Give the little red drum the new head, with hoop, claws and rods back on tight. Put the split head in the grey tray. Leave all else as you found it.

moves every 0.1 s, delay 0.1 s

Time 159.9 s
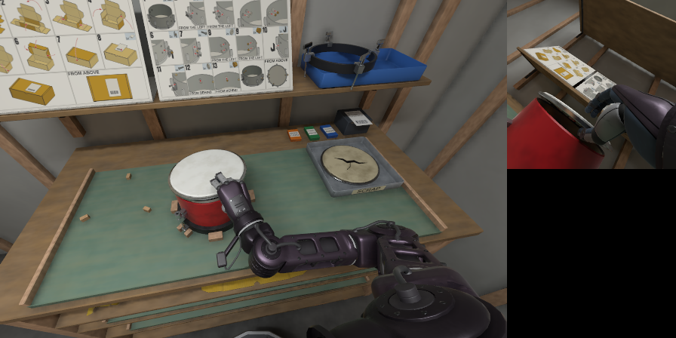C546 R476601330458552574474415546027t513518605i520558605m505558605r492533555l482533550e568605294 E478546

R504502492496500497500e503503493
R502504494497500498500e502504492
R501507496e502505491
R500508498499500499500e501505492
R499509499499500499500t500502500e501503495
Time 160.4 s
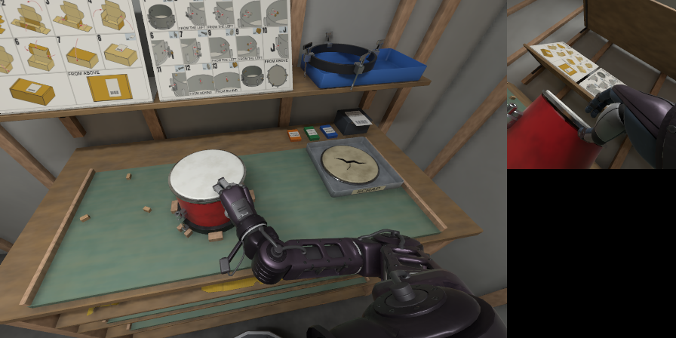C546 R477603327460558571471419550027t513519605i520558605m505558605r492533555l482533550e569607290 E478546

R499509499
R500509498
R501508497
R500507498
R500507498
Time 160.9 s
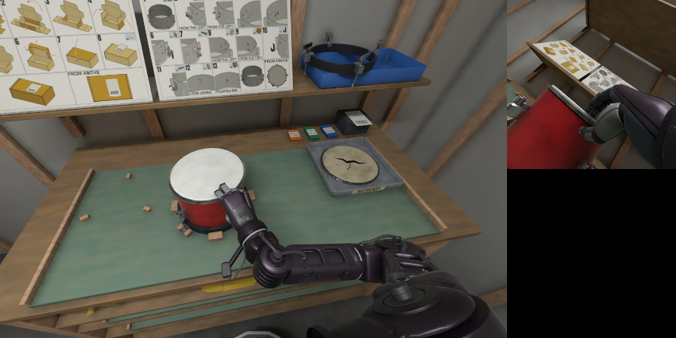C546 R478607326460559570471419551025t513521605i520558605m505558605r492533555l482533550e570609288 E478546

R499508499
Rm500497499
R498506502i500496500m500494499
R497505503i500494500m500493499
R497505504i499493499m500492499
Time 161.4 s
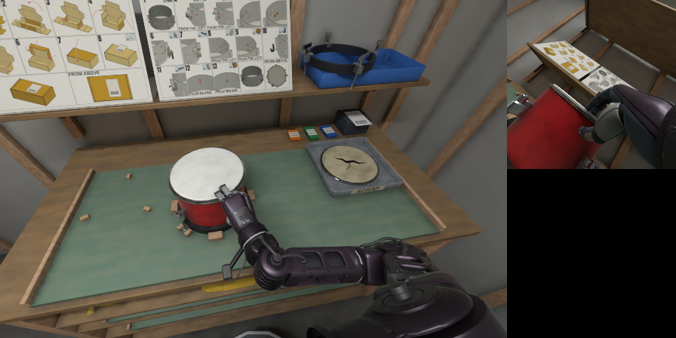C545 R478609327460558571471418550029t513521605i520562606m505563606r492533555l482533550e570609287 E478546

R497504503i499493499m500491499
R499500500i499492498m500490498
R502497496i499492498m499490498
R504495491i499492498m499490497
R504496490
